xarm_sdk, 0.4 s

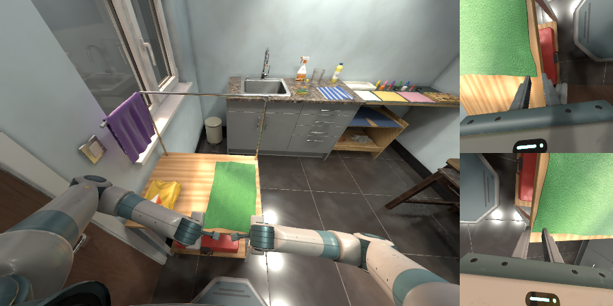R 383 -82 863, 34 0 -94, 94 0 34, 27. L 383 153 862, 34 1 -94, -94 0 -34, 27. Base. Head 4 45. Camera 134 6 1629, 70 5 -71, 7 -100 0
right.set_servo_cartesian([382.7, -82.3, 863.2, 160.0, -0.1, 89.9])
right.set_gripper_position(181)
left.set_servo_cartesian([382.7, 153.2, 862.3, -160.0, 0.5, -90.0])
left.set_gripper_position(178)
base.move(0.0, 0.0, 0.0)
head.move(4.1, 45.0)

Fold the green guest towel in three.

right.set_servo_cartesian([387.2, -81.9, 863.1, 160.0, -0.1, 89.9])
left.set_servo_cartesian([387.2, 153.5, 862.4, -159.9, 0.4, -90.1])
base.move(-1.9, 0.0, 0.0)
head.move(4.1, 45.1)
